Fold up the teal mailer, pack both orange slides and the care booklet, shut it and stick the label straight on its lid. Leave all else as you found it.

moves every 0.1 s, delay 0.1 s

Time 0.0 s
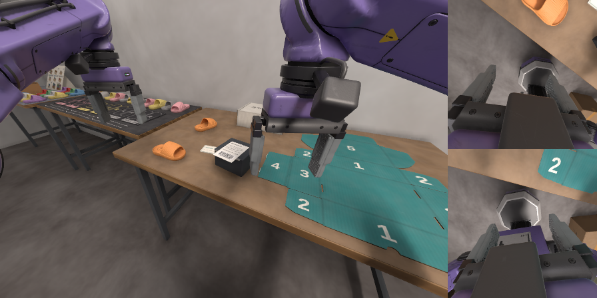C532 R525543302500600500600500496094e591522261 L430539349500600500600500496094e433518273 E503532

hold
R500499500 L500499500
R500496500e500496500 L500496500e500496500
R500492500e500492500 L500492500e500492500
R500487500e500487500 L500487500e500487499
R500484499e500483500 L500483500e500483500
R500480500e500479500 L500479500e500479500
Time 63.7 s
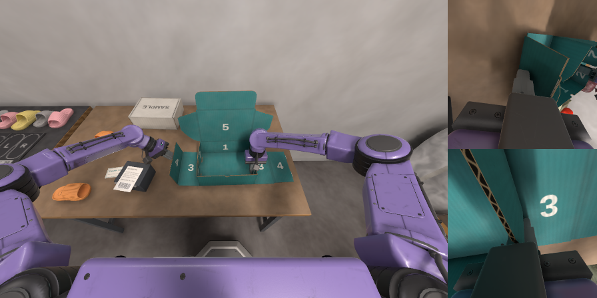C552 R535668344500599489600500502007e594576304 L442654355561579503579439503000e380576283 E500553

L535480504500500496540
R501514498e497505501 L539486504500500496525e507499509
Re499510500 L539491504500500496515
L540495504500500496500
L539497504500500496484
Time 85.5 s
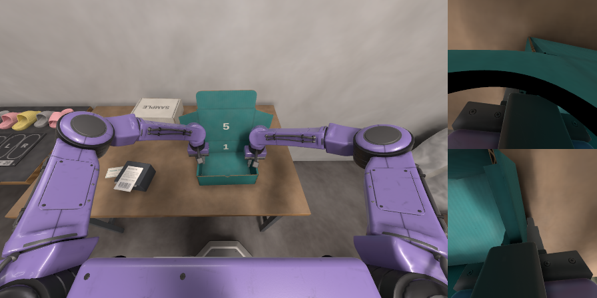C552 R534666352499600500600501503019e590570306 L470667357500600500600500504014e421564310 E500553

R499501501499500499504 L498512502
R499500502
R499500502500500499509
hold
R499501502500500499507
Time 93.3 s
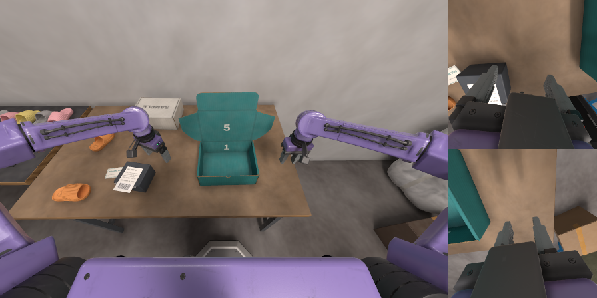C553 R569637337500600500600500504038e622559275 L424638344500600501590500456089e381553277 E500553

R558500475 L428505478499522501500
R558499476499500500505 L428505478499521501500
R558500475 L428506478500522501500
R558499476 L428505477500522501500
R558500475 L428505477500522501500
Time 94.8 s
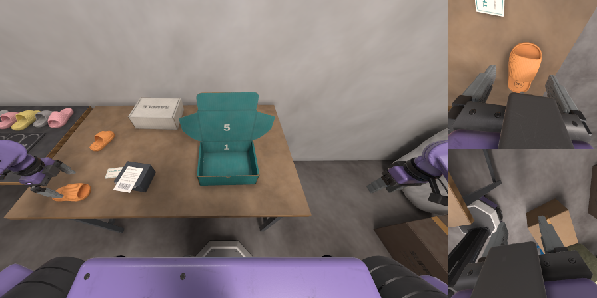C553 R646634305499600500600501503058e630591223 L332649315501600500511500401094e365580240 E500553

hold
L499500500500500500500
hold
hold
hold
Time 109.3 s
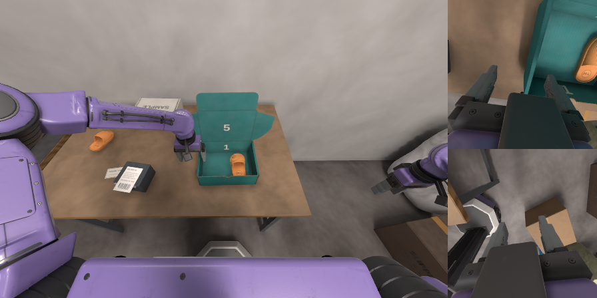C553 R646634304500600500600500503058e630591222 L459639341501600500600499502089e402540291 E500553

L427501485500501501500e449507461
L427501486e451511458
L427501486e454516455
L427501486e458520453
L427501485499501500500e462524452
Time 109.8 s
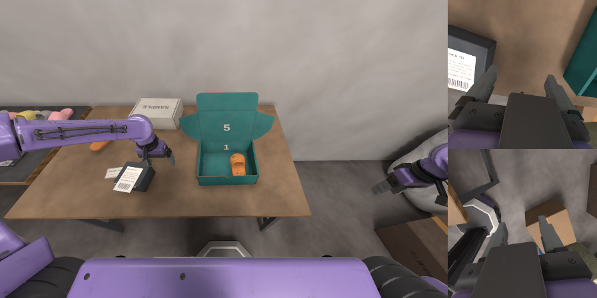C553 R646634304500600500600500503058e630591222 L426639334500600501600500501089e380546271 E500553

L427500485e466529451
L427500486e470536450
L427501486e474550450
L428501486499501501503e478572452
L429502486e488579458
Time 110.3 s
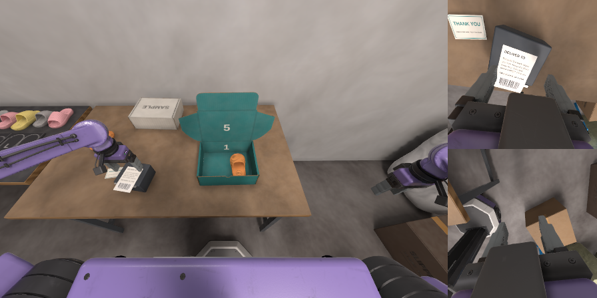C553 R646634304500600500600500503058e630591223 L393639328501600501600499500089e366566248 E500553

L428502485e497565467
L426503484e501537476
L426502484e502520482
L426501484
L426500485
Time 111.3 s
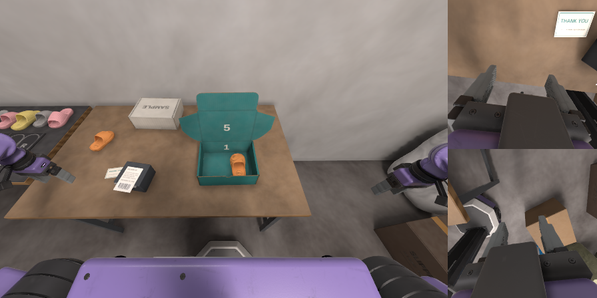C553 R646634304500600500600500503058e630591222 L332640316501600500600499498092e366583239 E500553

L475498496
L493499499
hold
hold
B500500501
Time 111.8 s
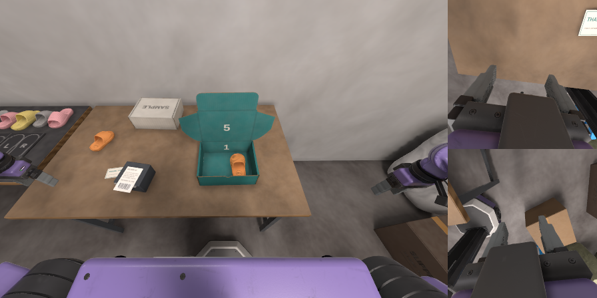C553 R646634304500600500600500503058e630591222 L320640313501600500600499498092e365576244 E500553

B500500509
B500500524
R499500501 L499500499 B500500543
L498500498 B500500557
R498499501 B500500566
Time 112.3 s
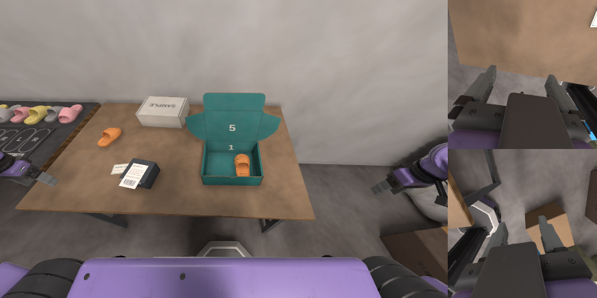C553 R646635304500600500600500503058e630591226 L319639313500600500600500498092e364576241 E500553

R499499501 L499500498 B500500570
B500500568
L500500499 B500500560
B500500548
L501500501 B500500533
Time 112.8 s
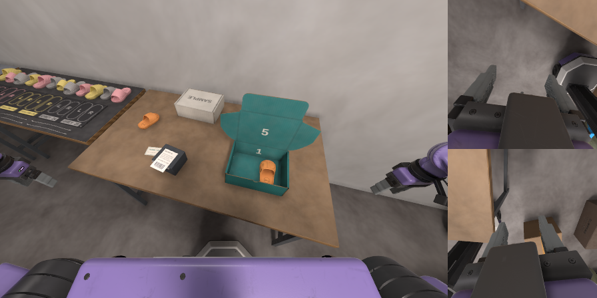C553 R646634304500600500600500503058e630591223 L319640313501600500600499498092e365577243 E500553

R501500499 B501500515
R502501498 L502499502 B507500503
R502501498 B519500498
L501500503 B533500499
B546500499
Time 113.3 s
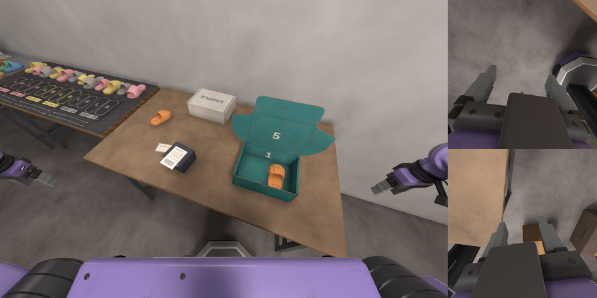C552 R646634305500600500600500503058e630591224 L319639314500600501600500498092e365577245 E500553

B556500500
B562500500
B563500500
B559500500
B553500500
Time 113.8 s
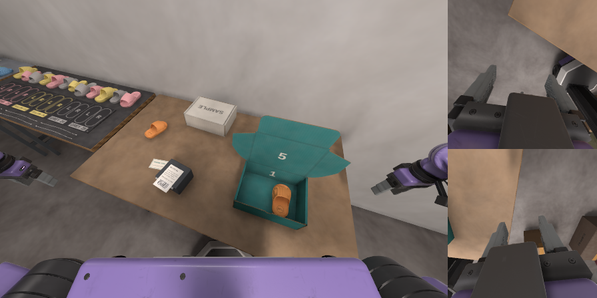C553 R646634304500600500600500503058e630591222 L320640313500600500600500498092e365576244 E500553

B543500500
B530500500
B515500500
B504500496
B499500485
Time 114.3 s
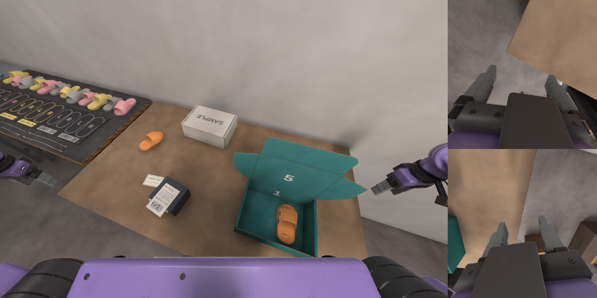C553 R646635303500600499600500503058e630591221 L320640313500600499600500498092e365576242 E500553

R500499498 B499500470
R501501500 L501500502 B500500456
L502500504 B500500444
R501501500 B500500435
R501499498 L501499500 B500500428
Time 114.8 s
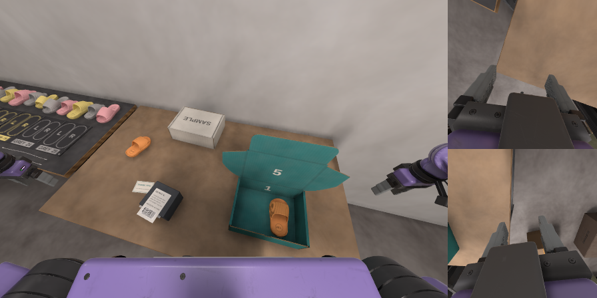C553 R647634303500600499600500503058e630591218 L320640314501600500600499498092e366576247 E500553

B500500424
R501500499 L500500501 B500500422
B500500423
B500500428
B500500435
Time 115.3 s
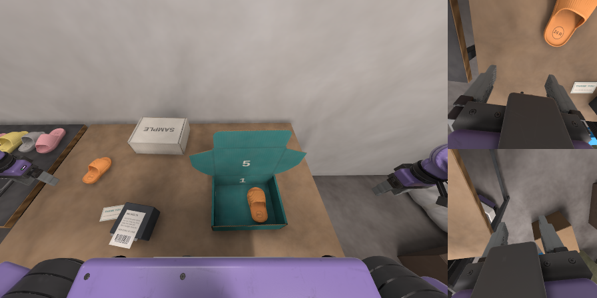C553 R647634303500600500600500503058e630591218 L320640314500600500600500498092e366575248 E500553

B500500444
R499499500 L499500499 B500500455
L499500499 B500500469
R498499501 B500500483
R498500502 L499500498
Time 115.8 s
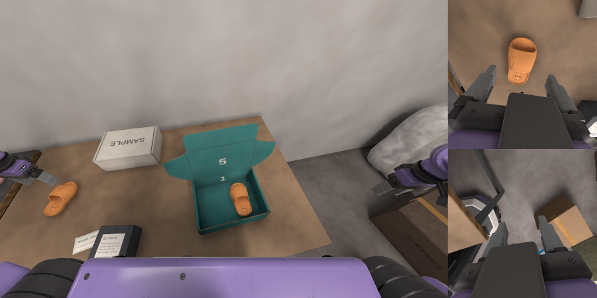C553 R647634303500600500600500503058e630591222 L320639314500600500600500498092e365575245 E500553

hold
hold
hold
hold
L498517494
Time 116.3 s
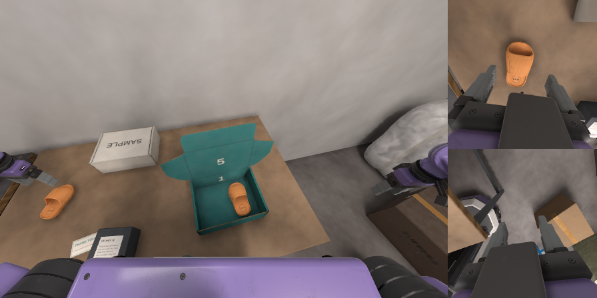C553 R646634304500600500600500503058e630591222 L320639314500600500600500498092e365576244 E500553

L496535489500499500500
L496549486
L496549489
L498546494
L498541497500500501500
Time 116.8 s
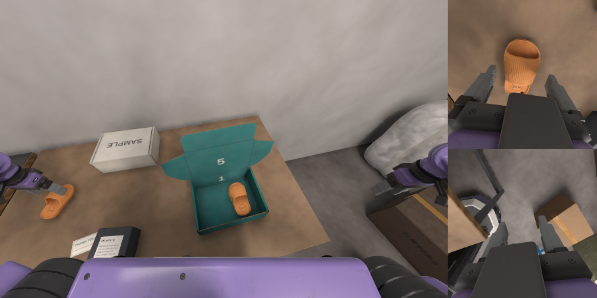C553 R646634304500600500600500503058e630591223 L319656309501600500600499499092e366577244 E500553

L499533500
L500524501
L500513501
L500505500
hold
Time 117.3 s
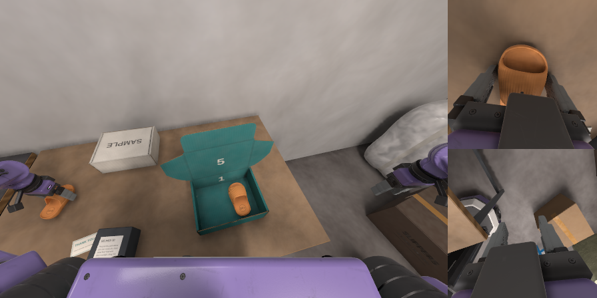C553 R646634304500600500600500503058e630591222 L318668309500600500600500499092e367572255 E500553

hold
hold
L500500500500500500482
hold
hold
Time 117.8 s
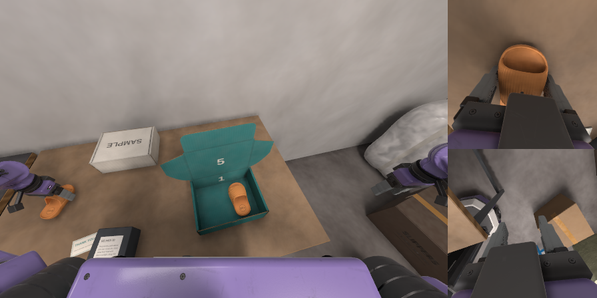C553 R646634304500600500600500503058e630591222 L318668309500600500600500499077e367572255 E500553

L500500500500500500495
hold
hold
hold
L500500500500500500490
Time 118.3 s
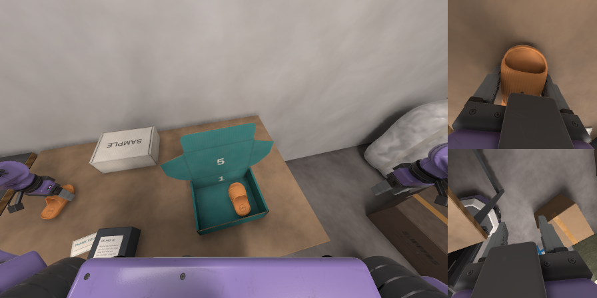C553 R646634304500600500600500503058e630591222 L318668309500600500600500499073e367572255 E500553

L500500500500500500490
L500500500500500500490
L500500500500500500490
L500489500500500500490
L500472500500500500490e495504475
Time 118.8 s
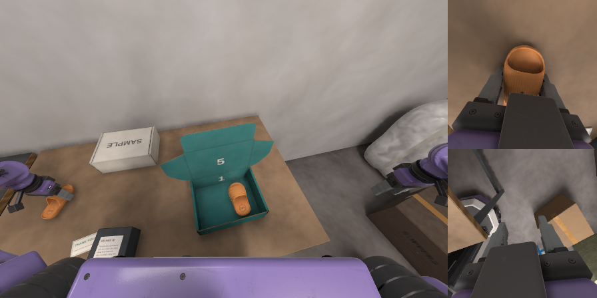C553 R646634304500600500600500503058e630591222 L318668309500600500600500499062e367572254 E500553

L501456500e493518461
L503448500e496531460
L512450500
L527456500500500500492
L543467499
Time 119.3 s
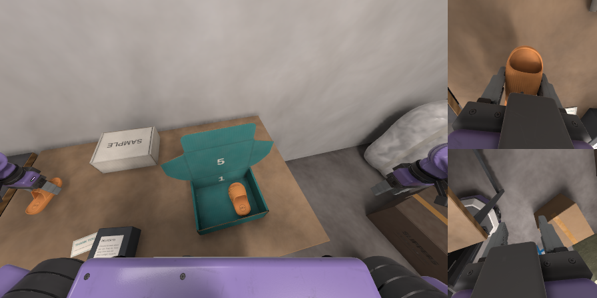C553 R646634304500600500600500503058e630591223 L321649310500600501600500498057e366581241 E500553

L555478498
L564487498499499500500
L568492498e505514481
L569494499499500499507e504509485
L569495500e503506489
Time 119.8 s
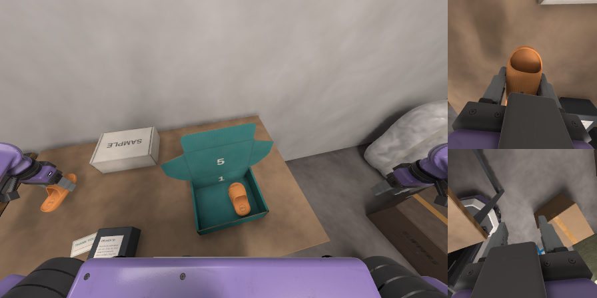C553 R646634304500600500600500503058e630591223 L347641309499600500600501499055e368592229 E500553

L557495500
L534497499
L513499499
L503501499500500499505
hold
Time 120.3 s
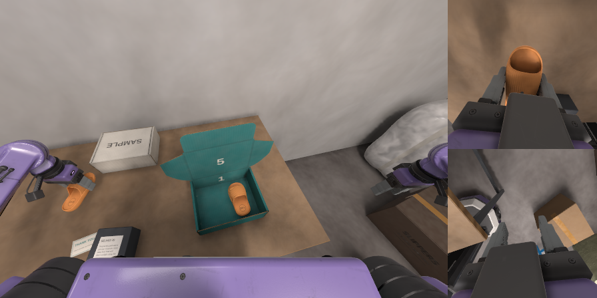C553 R646634304500600500600500503058e630591222 L364639309500600500600500499056e368593226 E500553

hold
hold
hold
hold
L499500500500500500506
hold
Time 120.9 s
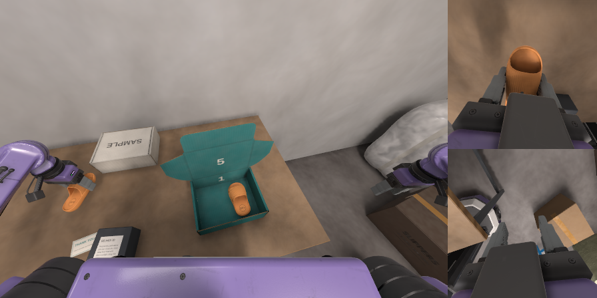C553 R646634304500600500600500503058e630591222 L364639309500600500600500499055e369594225 E500553

hold
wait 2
L501499501
hold
hold
L500500500
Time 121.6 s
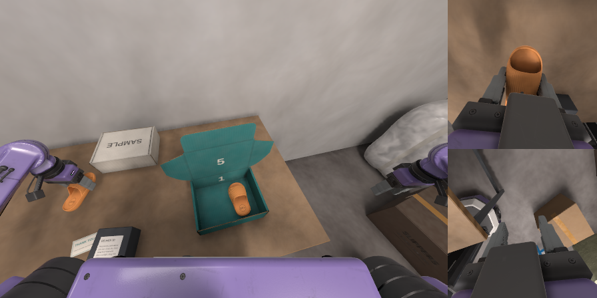C553 R646634304500600500600500503058e630591222 L365639309500600500600500499055e369593226 E500553

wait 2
B500500502
B500500509
B500500521
R499500501 B500500533
L499500499 B500500543
B500500552
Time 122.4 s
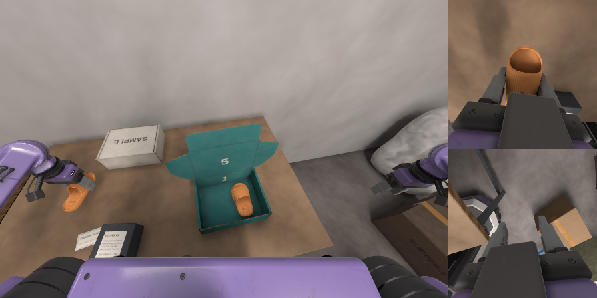C553 R646635304500600500600500503058e630591222 L364639309500600500600500499055e368593226 E500553

L499500499 B500500561
R500500501 B500500568
L499500499 B500500574
R499499501 B500500578
B500500581
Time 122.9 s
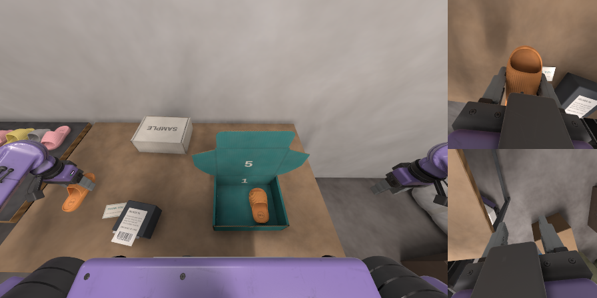C553 R646635304500600500600500503058e630590227 L364639309500600500600500499055e369594221 E500553

B500500583
B500500583
B500500581
B500500578
B500500573
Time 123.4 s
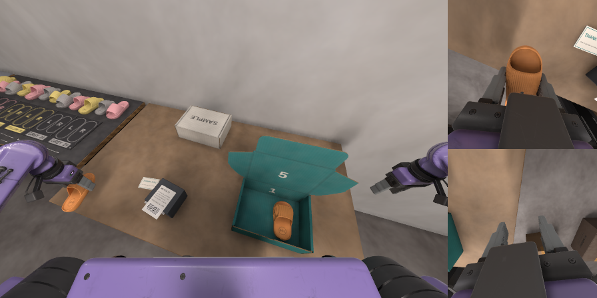C553 R646634304500600499600500503058e630590227 L364639309500600500600500499055e369594222 E500553

B500500567
B500500559
B500500551
R501500499 B500500541
L501500501 B500500531
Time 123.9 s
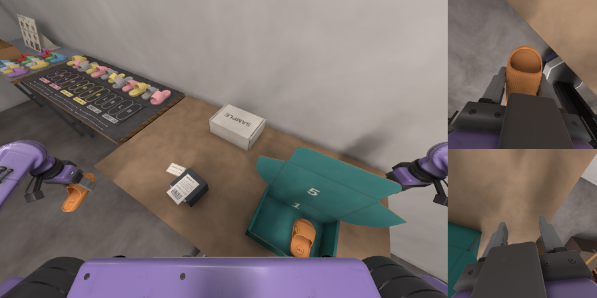C553 R646634304500600499600500503058e630590225 L364639309500600500600500499055e369594223 E500553

B500500520
R501501499
R501501498 L501499501 B496500496
B488500482
B478501467
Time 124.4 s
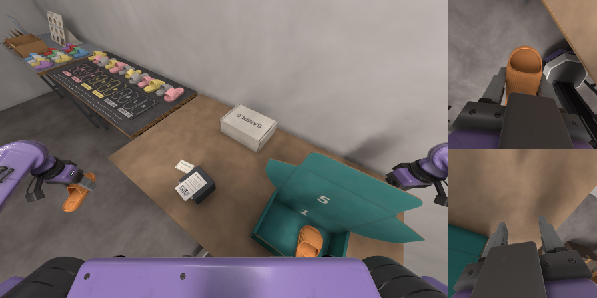C553 R646635304500600499600500503058e630591219 L364639309500600500600500499055e369593225 E500553

R501499496 L501498498 B469501453
B461502443
R501499497 L501499499 B455503435
L501500500 B451503428
R500499498 B448504425
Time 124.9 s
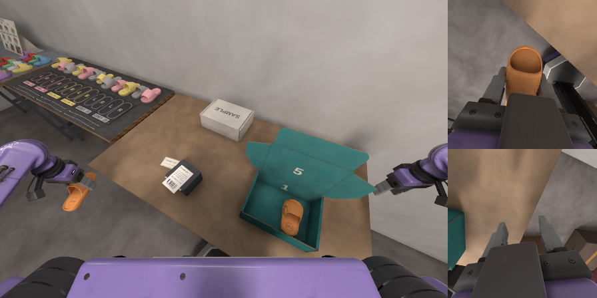C553 R646635303500600499600500503058e630591216 L365639309500600500600500499055e368593227 E500553

L500500500 B447504423
B447504423
B450503429
B454503435
B461503442
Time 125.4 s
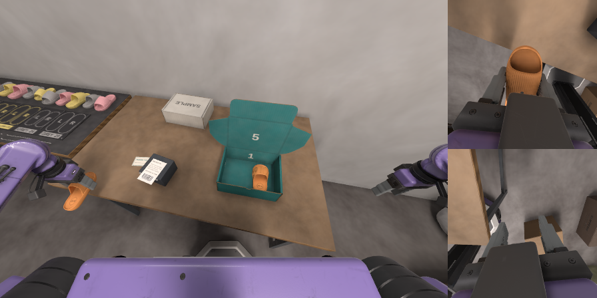C552 R646635303500600500600500503058e629591217 L365639310500600500600500499055e368593228 E500553

R499500502 L499501501 B468502453
L499501501 B476501467
R499500503 L498501500 B485501482
R499500503
R499500504
